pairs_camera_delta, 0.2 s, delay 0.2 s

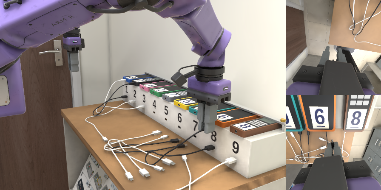R 157 78 723, 1 96 29, 63 22 -75, 8. L -275 -108 1163, 0 96 27, 46 24 -85, 26. Base. Camera 387, 0 -96 -27

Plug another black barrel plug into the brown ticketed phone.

R: position x=+41 y=+6 z=-34 rotation rx=-0.2 ry=+10.5 rz=+3.0 grip=-8 | L: position x=+0 y=+0 z=+0 rotation rx=+0.1 ry=+0.0 rz=+0.0 | base forward=+0 left=+0 turn_left=+0.0
